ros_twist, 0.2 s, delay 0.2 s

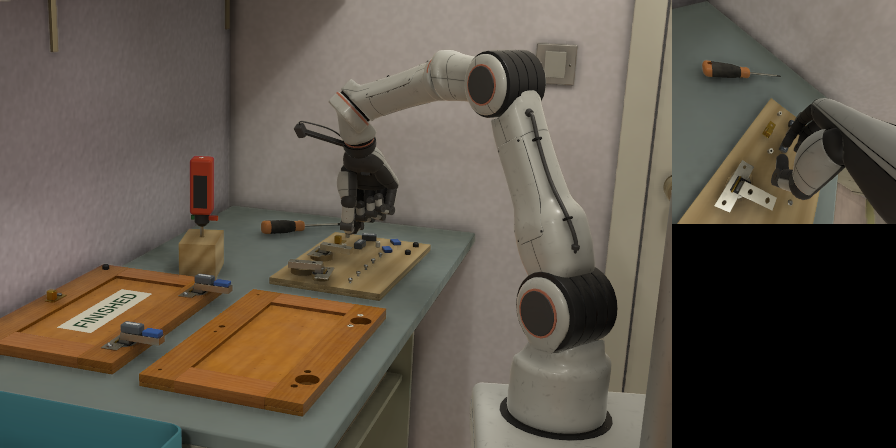R 427 -515 847, 4 21 -98, -23 -95 -21, 4, tips 24 48 155, 26 86 156, 9 61 105, -14 58 93, -30 56 84. Camera 274 1383 1391, 10 -96 -26, -99 -11 3

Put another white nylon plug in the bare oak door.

twist: {linear: {x: 0.000, y: 0.000, z: 0.000}, angular: {x: 0.00, y: 0.00, z: 0.00}}
gripper: {position: 0.005}
thumb: {thumb_x: 0.000, thumb_y: 0.000, thumb_z: 0.000}
index: {index_x: 0.000, index_y: 0.000, index_z: 0.000}
middle: {middle_x: 0.000, middle_y: 0.000, middle_z: 0.000}
ring: {ring_x: 0.000, ring_y: 0.000, ring_z: 0.000}
little: {little_x: 0.000, little_y: 0.000, little_z: 0.000}
